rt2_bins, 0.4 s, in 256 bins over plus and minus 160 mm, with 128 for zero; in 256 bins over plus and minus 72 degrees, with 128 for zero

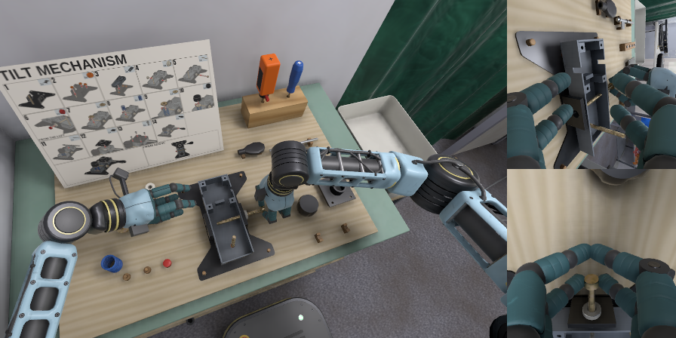R 446 -6 47, 0 0 -100, -100 0 0, 0, tips 19 -6 127, 19 5 126, -19 14 130, -19 -14 130. L 502 201 108, 16 -84 -53, -13 -55 83, 39, tips 19 28 131, 19 -28 131, -19 -28 131, -19 28 131. Base. Camera 253 182 692, 42 -25 -87, -33 -94 11

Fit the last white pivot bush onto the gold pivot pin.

0 128 128 128 128 128 128 234 128 118 132 128 143 135 128 143 135 128 113 136 172 160 113 166 71 140 196 128 123 128 128 132 128 128 132 128 128 123 128 128 128 128
